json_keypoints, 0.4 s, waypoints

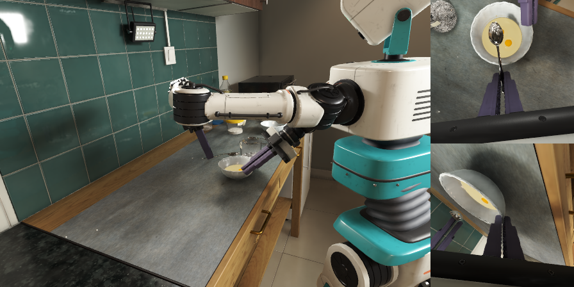R 290 332 50, 18 79 -59, -91 -9 -41, 5. L 393 432 89, -8 -29 -95, -97 25 1, 8. Camera -477 681 456, 90 -28 -34, -32 -94 -6
{"right": {"points": [268.5, 237.8, 121.2, 301.4, 333.3, 55.3, 279.1, 331.0, 45.4]}, "left": {"points": [403.0, 467.2, 203.0, 379.8, 435.7, 88.8, 406.8, 428.8, 88.6]}}

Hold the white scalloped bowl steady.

{"right": {"points": [268.5, 237.4, 121.3, 299.4, 332.9, 54.8, 281.2, 331.0, 46.6]}, "left": {"points": [400.1, 405.7, 236.7, 381.7, 423.1, 119.0, 401.2, 419.0, 117.1]}}
